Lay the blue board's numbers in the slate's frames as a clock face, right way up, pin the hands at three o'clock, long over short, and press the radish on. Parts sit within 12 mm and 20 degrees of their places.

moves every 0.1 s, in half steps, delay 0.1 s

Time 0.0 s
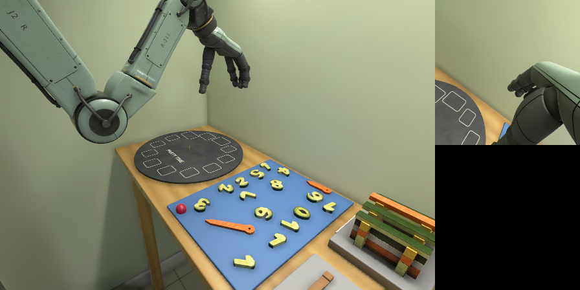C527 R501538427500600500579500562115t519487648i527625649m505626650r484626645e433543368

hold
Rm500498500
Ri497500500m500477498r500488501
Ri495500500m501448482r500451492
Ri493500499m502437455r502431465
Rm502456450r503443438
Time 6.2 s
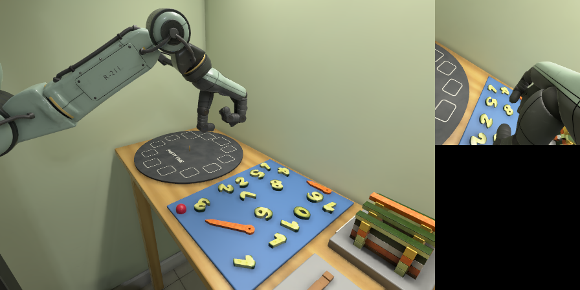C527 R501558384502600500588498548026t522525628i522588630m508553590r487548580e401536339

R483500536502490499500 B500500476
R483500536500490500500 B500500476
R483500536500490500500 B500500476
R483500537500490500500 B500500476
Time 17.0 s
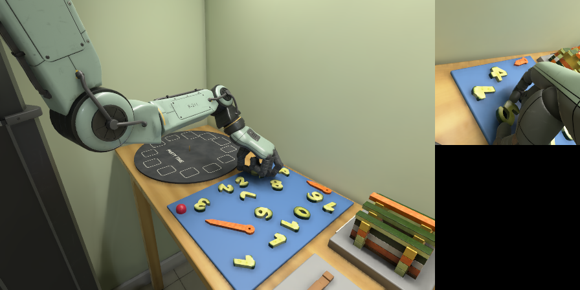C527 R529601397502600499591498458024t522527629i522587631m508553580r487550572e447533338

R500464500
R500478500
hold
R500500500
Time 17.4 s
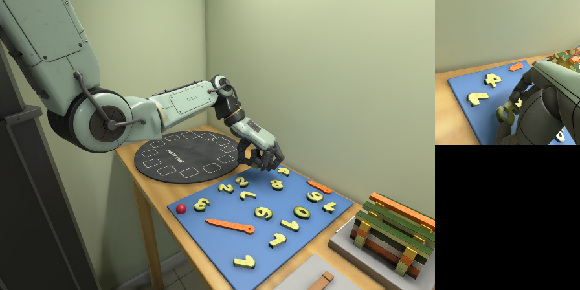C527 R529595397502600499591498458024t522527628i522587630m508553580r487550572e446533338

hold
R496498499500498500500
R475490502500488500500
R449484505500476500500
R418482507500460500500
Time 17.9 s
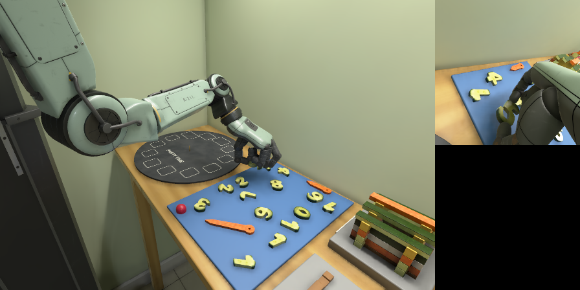C527 R525594398502600499593498464024t522527628i522587630m508553580r487550572e445534336

R391486510500446500500
R379492512500442500500
R377498513501440502500
R379502512501440502500
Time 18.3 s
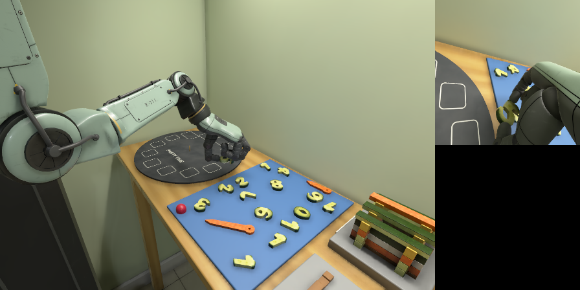C527 R502591400503600499600497503024t522527628i522587630m508553580r487550572e433536320

R379504512501440502500
R380506514501440504500
R382512513501440504500
R392524512501446504500
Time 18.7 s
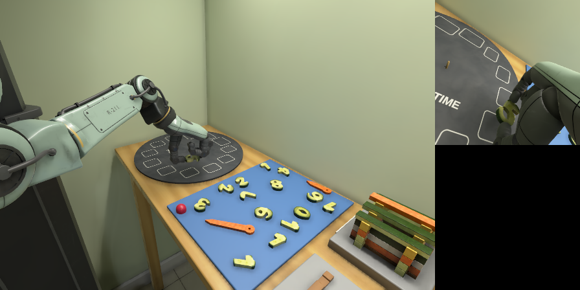C527 R475592403503600500588497547024t522527628i522587630m508553580r487550572e428534303

R408534510501456504500
R439536506501470502500
R465530503501482502500
R484528501501492504500
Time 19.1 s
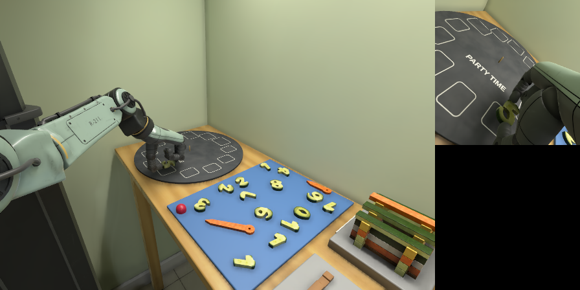C527 R458598405503600501571497570024t522527628i522587630m508553580r487550572e430533295

R496524501
R500516500
R500508500
hold
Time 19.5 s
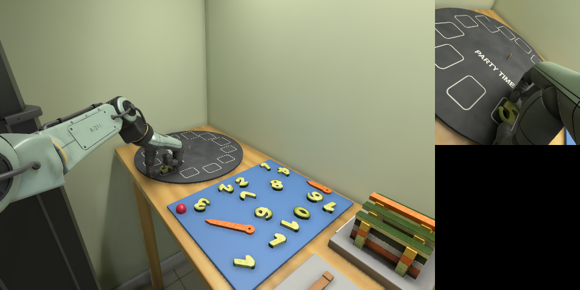C527 R457602405501600501570498572024t522527628i522587630m508553580r487550572e430533294

hold
R500502500t500502500
R500504500t500501500i500499500
R500502500t500499500i500501500
hold
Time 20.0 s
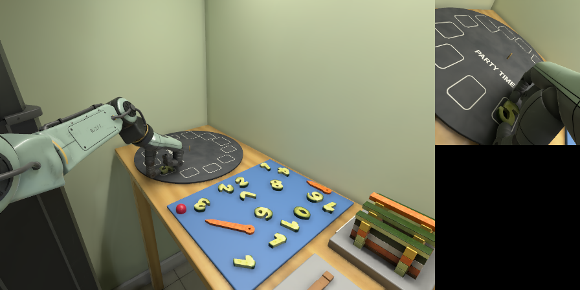C527 R457603405501600502570498572024t522526628i522587630m508553580r487550572e430533294

R500498500t500499500i500501500
R500496500t500498500i500502500
R500490500t499496501i499503502
R500482500t497495505i498506507m500500503r500499502
R500476500t498496504i499504505m500499506r500499505
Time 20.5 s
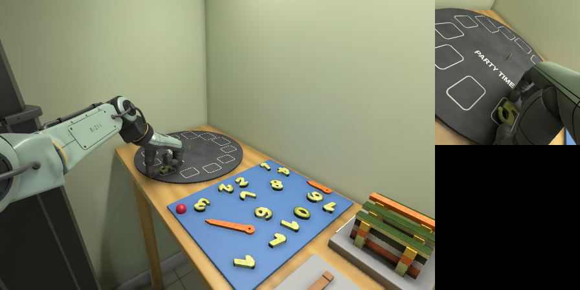C527 R457602405501600502570498572028t522524629i522589631m508553580r487550572e430532294

R504472499t498498503m500500507r500499506
R519470487500512500500t499499502m500500505r500500505
R538468474500528500500t500499502m500500503r500500503
R563474455500544500500t502499501m500500502
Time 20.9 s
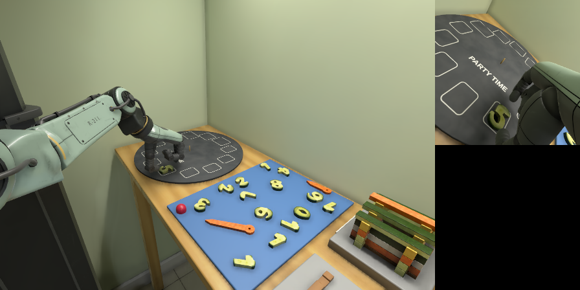C527 R459596404501600502572498569034t519520633i521593636m508553587r487548578e429532293

R585480439499556498500t502500500
R595488431499556498500
R597496431499550498500
R593500432497542499500
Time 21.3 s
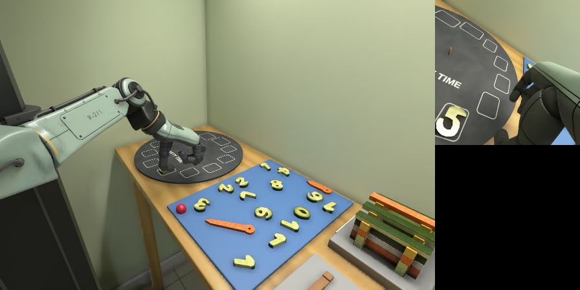C527 R476591391501600502593498538035t521519634i521593636m508553589r487549579e425532292

R590500435497534499500
R585500439499526498500
R579502441499520496500
R578502444499514496500
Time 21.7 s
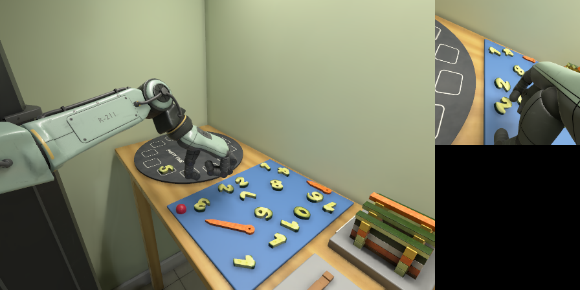C527 R495591377501600501599499512035t521519634i521593636m508553589r487549579e417532297

R579502446
R577504446497504499500
R575510447497500499500
R575516449499496498500
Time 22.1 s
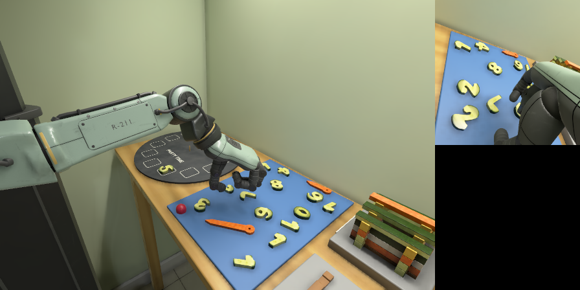C527 R512592365501600501600499505035t521519634i521593636m508553589r487549579e414533305

R561518456499494496500
R543516471499494496500
R522512484
hold
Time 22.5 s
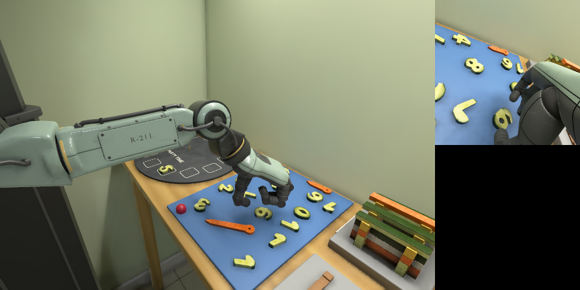C527 R525595355502600501600498509035t521519634i521593636m508553589r487549579e416534312

R502500499
hold
Rt500500499i500499499
R500512500t500501500i500499500
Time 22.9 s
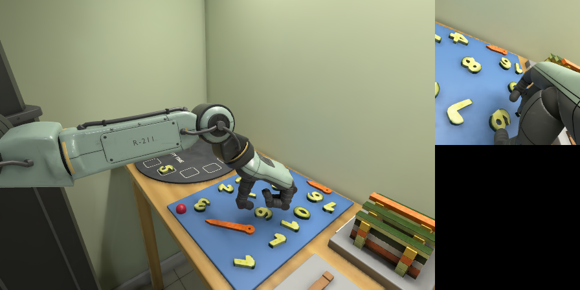C527 R526596355502600500600498509035t521519634i521593636m508553589r487549579e416534313

R498528501500502500500t500504499i500496499m500500498r500500498
R499534503500504500500t500502497i500498497m500500501r500500501
R501530502t500501500i500499500m500499500r500500501
R500520500t500502500i500499500m500500497r500500498
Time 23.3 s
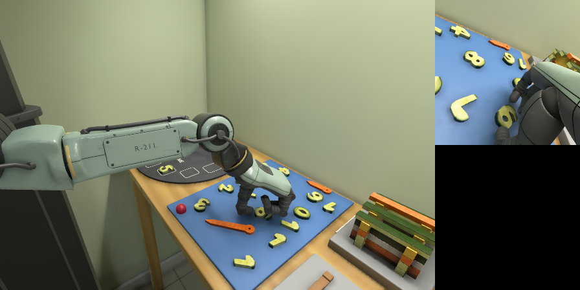C527 R526601355502600500600498508030t521522632i521590633m508552589r487548579e417534313

Rt500500501i500500499m500500501r499500500
Rt501503500i501498498m500500499r500500499
Rm500500497r500501497
Rt501499499i500502499m500500501r500500501
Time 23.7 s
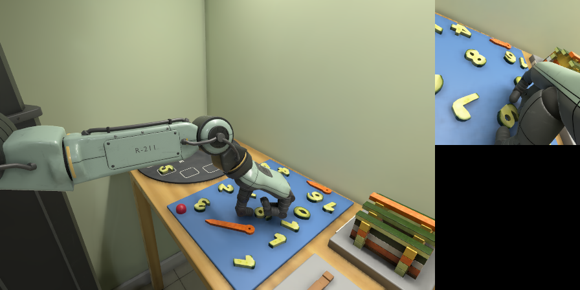C527 R526602355502600500600498508029t521522631i522589632m508552588r486549578e417534313

Rt501503498i500499498
R501510497t501504498i500497498
Ri500496499
Rt501503500i501495500
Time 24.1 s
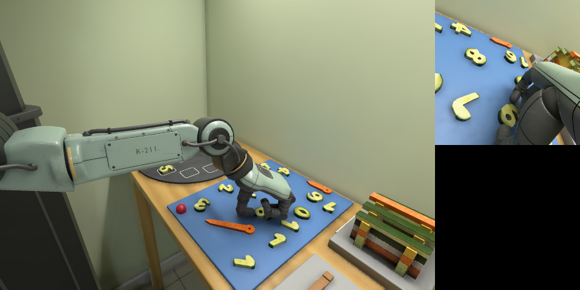C527 R526603355502600500600498508026t521524629i522588630m508552589r486548579e417534313

Rt501505500i501495500
Rt500503500i500499500
Rt500502500i500499500m500500499r500500499
Ri500498499m500500496r500500497
Rt500503500i500497500r500500496
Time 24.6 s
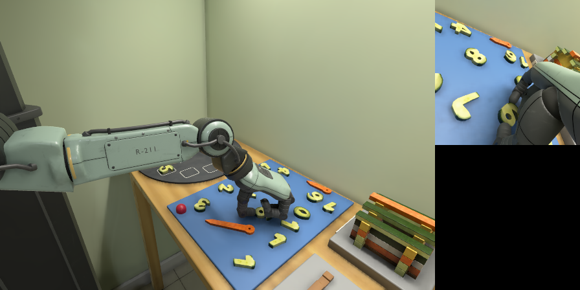C527 R526603355502600500600498508023t522526628i523585630m508552589r486549579e417534313

Rm500500496
Rm500500496r500500497
Rm500500496r500500497
R499500498
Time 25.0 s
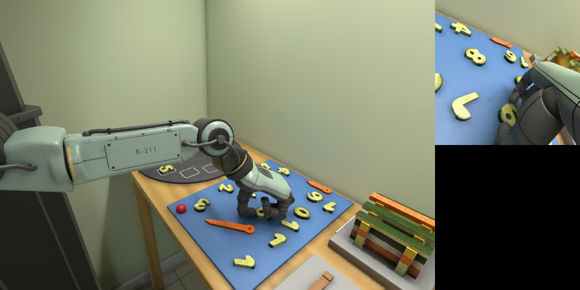C527 R526603355502600500600498508022t522527629i522584630m508552583r486549574e417534313

R499496498m500501498r500501498
R500488500
R500478500
R498470501m500500501
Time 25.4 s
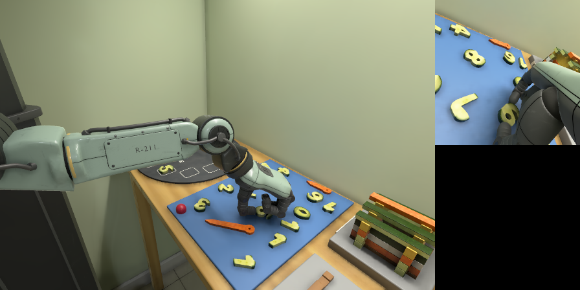C527 R526601355502600500600498508023t522527629i522585631m508553581r486549572e417534313

R500464500r500500501
R500472500
R500486500
hold
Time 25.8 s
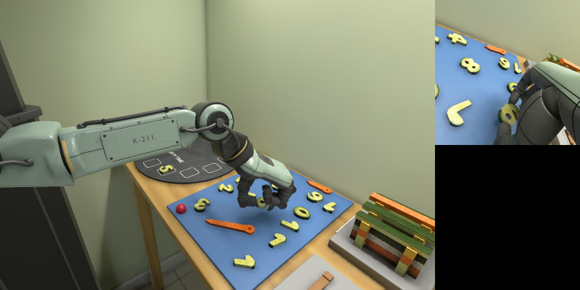C527 R526595355502600500600498508023t522527629i522585631m508553581r486550573e416534312

hold
R497500503
R484492520
R467482539500498500500
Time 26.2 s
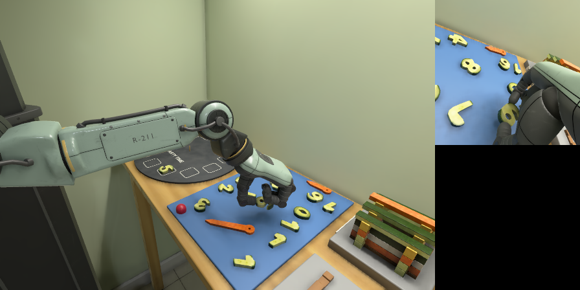C527 R526595355502600500600498508023t522527629i522585631m508553581r486550573e416534312

R446482557500490500500
R427488572500484500500
R415494578500478500500
R408498576501470502500
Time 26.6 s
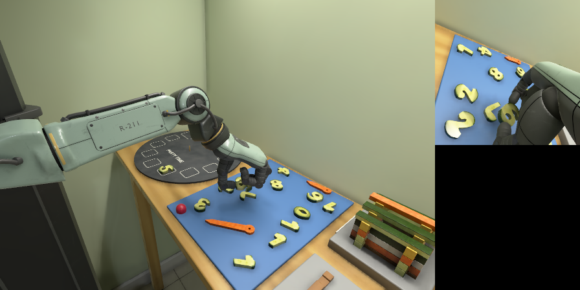C527 R512591369503600500599497516023t522527629i522585631m508553581r486550573e415533306

R403500574501462504500
R398500573503456501500i501497499m500500499r500500499
R394500572503452501500
R391500571501450504500
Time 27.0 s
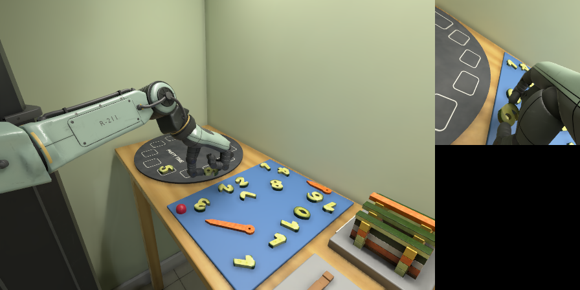C527 R490591386504600500590497544023t522527629i523585631m508553581r486550572e417532297

R391502571501450504500
R391502571501448504500
R391504571501448504500
R391508571501448504500
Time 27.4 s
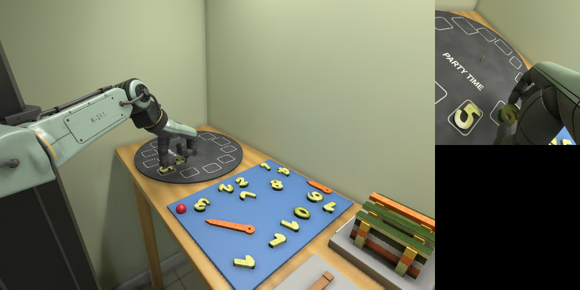C527 R466591401503600501567498574023t522527629i523584631m508553581r486550572e424532292

R400518566501452504500
R413530560501460504500
R433534546501472504500
R461530528503482501500
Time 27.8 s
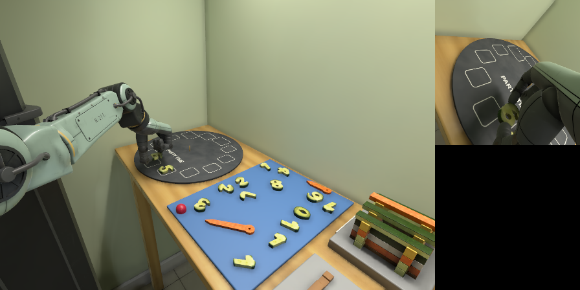C527 R446596415502600501540498592023t522527629i523584631m508553581r486550572e430533298

R482526515
R493524504
R500520500501498502500t501502499i500497499
R500512500
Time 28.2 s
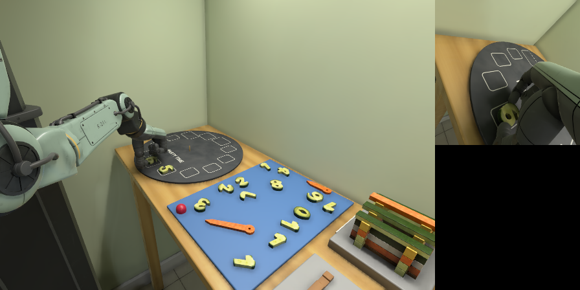C527 R442601418502600502534497594022t522527629i523584631m508553581r486550572e432534301

R501506502m500500501
Rr500500501
Ri500498499
hold
hold
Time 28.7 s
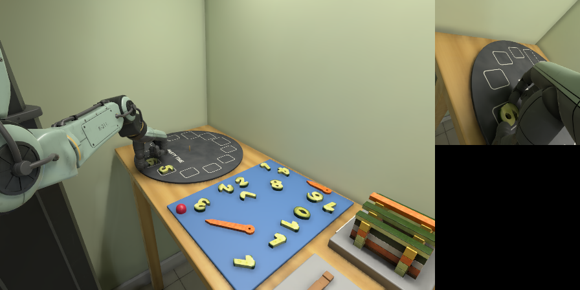C527 R442603418501600502534498594022t523528629i522585630m508553581r486550573e431534301

Rt500501500i500499500
R500502500t500499500i500499500
Ri500501500
R500500500t500499500
R500498500t500499500i500501500
R500496500t500498500i500502500
R500490500t498494503i499506502m500500501
R500484500t499495503i499505503m500499504r500499503
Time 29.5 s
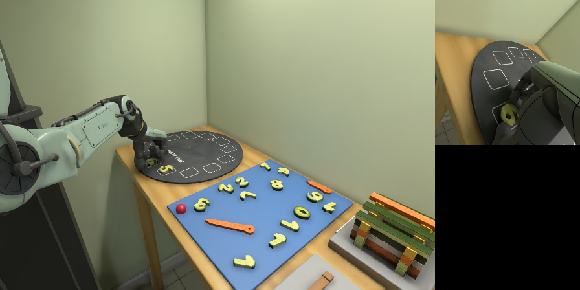C527 R442602418501600502534498594025t523526629i522587630m508553581r486550573e432534301

R500478500t499497502m500499506r500499505
R499474498m500500505r500499505
R507472489500492500500m500500504
R519474475498478501500r500500502
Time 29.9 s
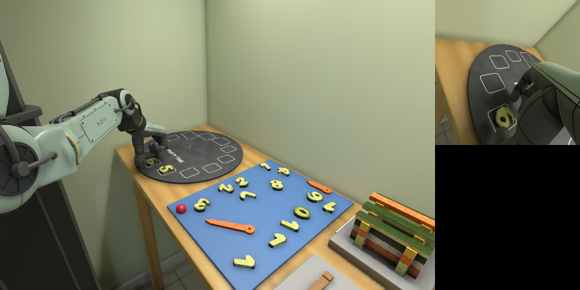C527 R442598418501600502534497594032t521521631i521592633m508552587r486548577e431534301

R526476466498470501500
R529482462500468500500
R531490460500468500500
R531494462500468500500
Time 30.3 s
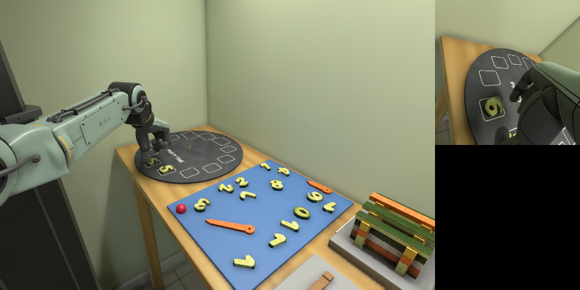C527 R447593411500600502514498599032t521521631i521592633m508552589r486548579e426533296

R531496460500470500500
R530496458500470500500
R535496454500468500500
R540498450497468499500
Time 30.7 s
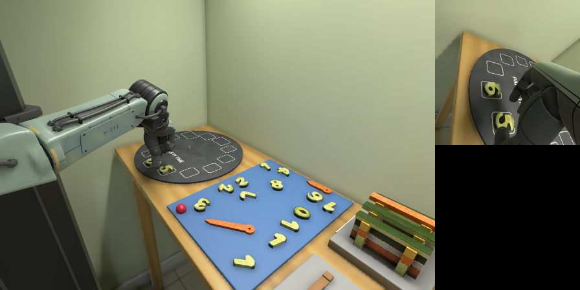C527 R454591402500600503491497600032t521521631i521592633m508552589r486548579e419532296

R541498448497470499500
R542500445498472501500
R548502437498474501500
R551502434497474499500
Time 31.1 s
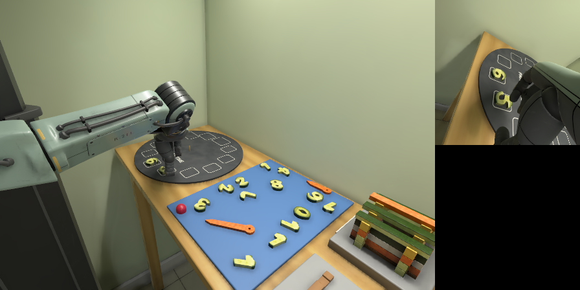C527 R462590390499600503468496595032t521521631i521592633m508552589r486548579e414533303

R554502431497478499500
R557502425496484499500
R558502423496488499500
R561502418496496499500
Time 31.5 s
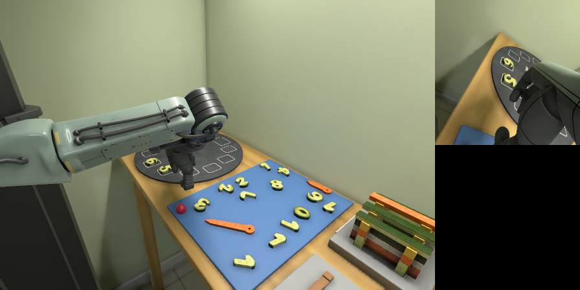C527 R474591375499600504453496588032t521521631i521592633m508552589r486548579e416534312

R564502415494504500500
R566502414494510500500
R567500413496518499500
R567502411496526499500
